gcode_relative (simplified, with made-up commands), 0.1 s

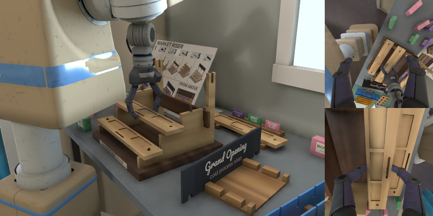R 320 -106 115, -2 0 -100, -86 50 1, 52, tips 0 -34 146, 0 35 146. L 259 75 324, 0 0 -100, 100 0 0, 126, tips 0 75 146, 0 -74 147. Base. Camera -438 -565 436, 84 44 -33, 45 -89 -4

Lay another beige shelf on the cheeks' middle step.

T1 G91 G1 X0.1 Y0.0 Z-2.0 A0.0 B0.0 C0.0 S37.2
